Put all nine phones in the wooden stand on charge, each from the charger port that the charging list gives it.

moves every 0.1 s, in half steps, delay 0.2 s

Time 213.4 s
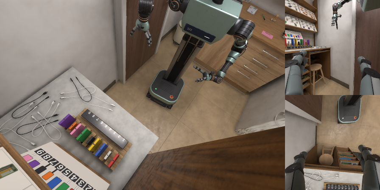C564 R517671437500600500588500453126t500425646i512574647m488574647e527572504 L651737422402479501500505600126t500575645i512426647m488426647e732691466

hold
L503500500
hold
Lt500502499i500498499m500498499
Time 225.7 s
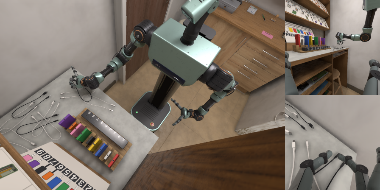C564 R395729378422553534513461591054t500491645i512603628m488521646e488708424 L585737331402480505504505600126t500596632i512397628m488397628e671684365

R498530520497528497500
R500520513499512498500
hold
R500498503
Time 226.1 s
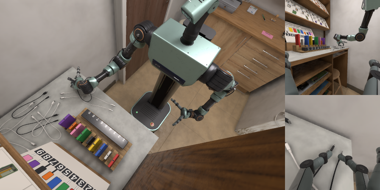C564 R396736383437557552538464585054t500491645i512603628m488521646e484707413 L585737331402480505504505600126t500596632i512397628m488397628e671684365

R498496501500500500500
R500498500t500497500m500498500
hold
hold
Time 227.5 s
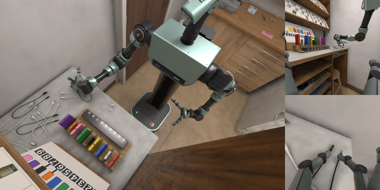C564 R395737384437558553538464585056t500488645i512603628m488519646e484707413 L585737331402480505504505600126t500596632i512397628m488397628e670684365

R474512516499500498500
R485516513
R495518507
R502516506
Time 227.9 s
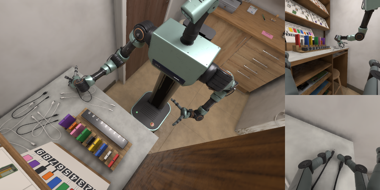C564 R389740388438559553538464585056t500488645i512603628m488519646e480704415 L585737331402480505504505600126t500596632i512397628m488397628e670684365

R504510505
hold
R501502502
hold
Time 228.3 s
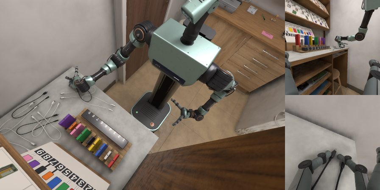C564 R389743389438559553538464585056t500488645i512603628m488519646e480705415 L585737331402480505504505600126t500596632i512397628m488397628e670684365

hold
Rm500490500
Rt500499500m500486497
Rm500486496
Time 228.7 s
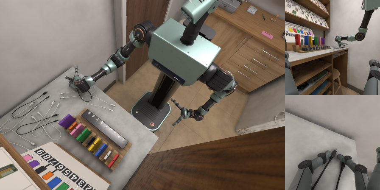C564 R389743389438559552538464585056t500488645i512603628m488519646e480705415 L585737331402480505504505600126t500596632i512397628m488397628e670684365

Rt500499501m500490497
Rm500491497
Rt500501501m500488496
Rt500502499m500486494
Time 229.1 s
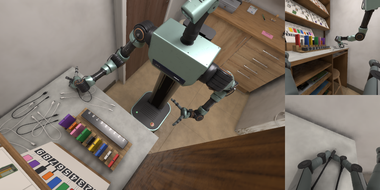C564 R389743389438559552538464585050t500487645i512603628m488507644e480705415 L585737331402480505504505600126t500596632i512397628m488397628e670684365

Rt500505497m500484492
Rt500509495m500484491
Rt500511494m500485491
R500500500t500513493
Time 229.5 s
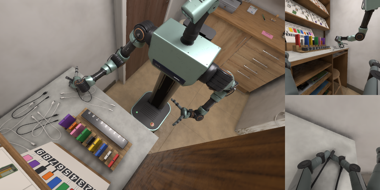C564 R389743389438558553538464585050t500486646i512603628m488503644e480705415 L585737331402480505504505600126t500596632i512397628m488397628e670684365

hold
Rt500502500m500493494
Rt500504500m500488492
Rt500507499
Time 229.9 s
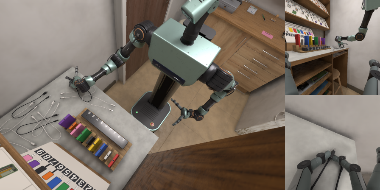C564 R389743389438559552538464585049t500488644i512603628m488504644e480705415 L585737331402480505504505600126t500596632i512397628m488397628e670684365

Rt500512495
Rt500516492m500489493
hold
R501498502t500515492
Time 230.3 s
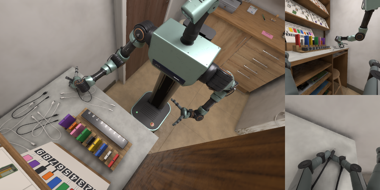C564 R389743389438559552538464585049t500488645i512603628m488504643e480705415 L585737331402480505504505600126t500596632i512397628m488397628e670684365

hold
hold
hold
hold
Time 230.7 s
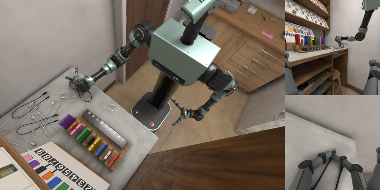C564 R389743389438559552538464585047t500490644i512603628m488506643e480705415 L585737331402480505504505600126t500596632i512397628m488397628e671684365

R497474500500498497500
R494448499502492493500
R487424497506476482500
R485414494510460468500
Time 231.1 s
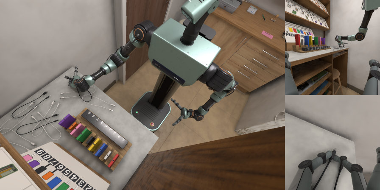C564 R389739389438559552536463586047t500491644i512603628m488506643e480704416 L585737331402480505504505600126t500596632i512397628m488397628e670684365

R487416490515448462500
R493428488518442462500
R498434486520438465500
R503436485521436469500
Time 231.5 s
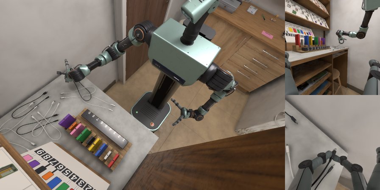C564 R386723387439570538497451587047t500491644i512603628m488506643e471697425 L585737331402480505504505600126t500596632i512397628m488397628e670684365

R507432486524434472500
R512428493525434474500
R514418504531438477500
R512406514533444483500
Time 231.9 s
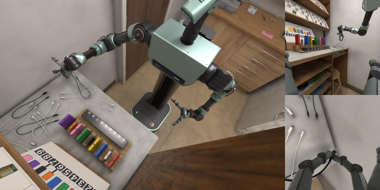C564 R387709383442579521447444564047t500491644i512603628m488506643e462686435 L585737331402480505504505600126t500596632i512397628m488397628e670684365

R506394526531458490500
R503388532523476499500
R505382525511492507500
R512384511496504511500
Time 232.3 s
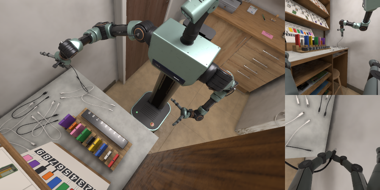C564 R388688387443580518424440527047t500491643i512603628m488506643e454668444 L585737331402480505504505600126t500596632i512397628m488397628e670684365

R524392482476508512500
R540406454461506509500
R554428434454500501500
R563446422455492496500
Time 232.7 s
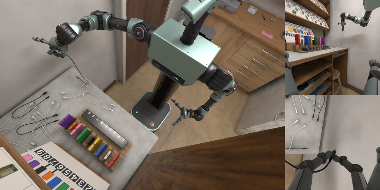C564 R391666387438577515429436530047t500491643i512603628m488506643e450652448 L585737331402480505504505600126t500596632i512397628m488397628e670684365

R567462418457486492500
R573474416457484486500
R578482419462482482500
R583488418465478480500
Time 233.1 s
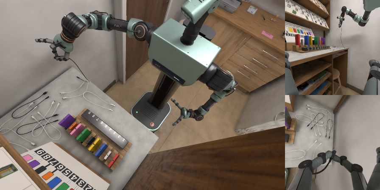C564 R406653368440578482425453547047t500491643i512603628m488506643e448651445 L585737331402480505504505600126t500596632i512397628m488397628e670684365

R585494421468476477500
R589500423470476476500
R592502426473476473500
R592502429474474472500
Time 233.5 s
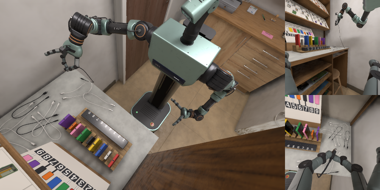C564 R421651353455578457414475544047t500491643i512603628m488506643e446656439 L585737331402480505504505600126t500596632i512397628m488397628e670684365

R593504433476474471500
R597506438476474468500
R599506441476474465500
R600504443476474465500
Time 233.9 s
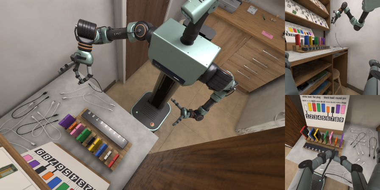C564 R444652335484573434404504528047t500491643i512603628m488506643e447666428 L585737331402480505504505600126t500596632i512397628m488397628e671684365

R601502447478474464500
R606500449477474460500
R602498451477474457500
R604496453476476452500
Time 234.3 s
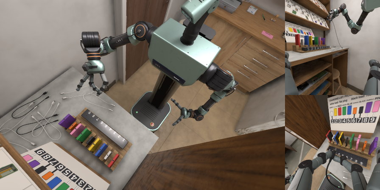C564 R467653322517560422406534505047t500491643i512603628m488507643e453680416 L585737331402480505504505600126t500596632i512397628m488397628e671684365

R602492457474478446500
R600488458473480442500
R587486461474484444500
R570486468478490448500
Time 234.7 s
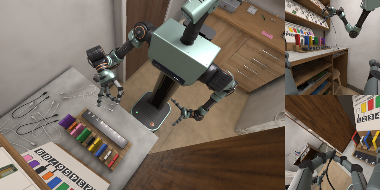C564 R490652311549532419426565481047t500491643i512603628m488507643e469696403 L585737331402480505504505600126t500596632i512397628m488397628e671684365

R548490476484494459500
R528494484491496471500
R512496495496498485500
R503498500
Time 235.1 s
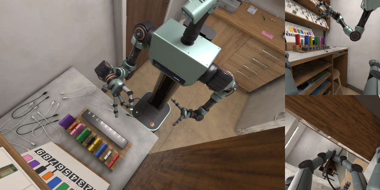C564 R504649305560502420452581466047t500491643i512603628m488507643e496709394 L585737330402480505504505600126t500596632i512397628m488397628e671684365

hold
hold
hold
hold
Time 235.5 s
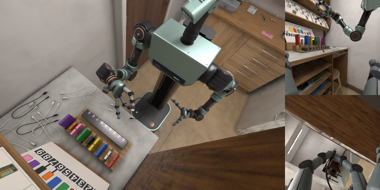C564 R505648303561496421458583464047t500491643i512603628m488507643e501710392 L585737331402480505504505600126t500596632i512397628m488397628e670684365

R500498503
R500490503e501494502 L498490501e500492500
R500478503e501480502 L498478501e500480500
R500466503e503466503 L501466502e500466500
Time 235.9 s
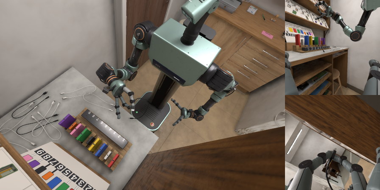C564 R505648303561497421458583464047t500491643i512603628m488507643e500710392 L585737331402480505504505600126t500596632i512397628m488397628e670684365

R500456503e500458500 L501456502e503456500
R500446503e498456494 L501446502e507450499
R501446502e496456493 L501446502e507450499
R500454500e500458497 L498454501e503456500
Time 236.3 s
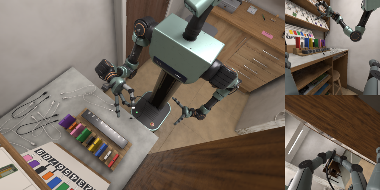C564 R505641304561496421458583464047t500491643i512603628m488507643e500703392 L585730331402480505504505600126t500596632i512397628m488397628e671677365

R498458501e501460502 L498458501e498460501
R500460503e503460503 L501460502e498462501
R500456503e501458502 L501456502e500458500
R500456503e503458500 L501458502e500458500
